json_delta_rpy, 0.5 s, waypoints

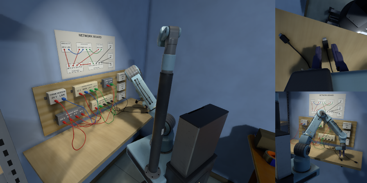R 447 -174 908, -27 -32 -91, -76 65 0, 25. Base. Camera -395 556 1496, 76 -54 -36, -56 -83 6

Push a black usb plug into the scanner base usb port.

{"arm": {"position": {"x": 0.7, "y": -0.2, "z": -40.6}, "rotation": {"roll": 0.1, "pitch": -0.2, "yaw": 0.2}}, "base": {"forward": 0.0, "left": 0.1, "turn_left": 0.0}}
